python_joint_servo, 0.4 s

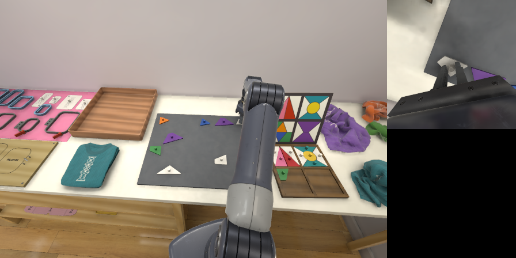R joints 30 67 42 0 71 -55, 607 -320 29, 0 0 -100, -42 91 0, 21. Torso joints 464. Base. Camera 18 130 690, 66 -19 -73, -28 -96 0
arm.servo_j([0.529, 1.167, 0.732, -0.002, 1.238, -0.960])
arm.gripper.move(0.021)
torso.move(0.464)
base.move(0.000, 0.000, 0.000)

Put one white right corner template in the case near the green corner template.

arm.servo_j([0.529, 1.167, 0.731, -0.002, 1.239, -0.960])
arm.gripper.move(0.000)
